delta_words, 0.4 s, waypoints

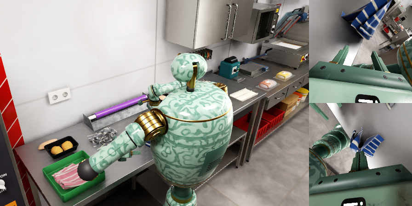R 13 855 1334, -4 100 4, -42 -5 91, 1. L -95 999 1202, 66 43 62, 75 -41 -52, 69. Base. Camera 1105, 1 48 88, 100 -3 0

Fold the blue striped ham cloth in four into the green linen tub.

R left 1 up 1 away 4 tipaway 1 ccw 9 close 1 L right 0 B500500500
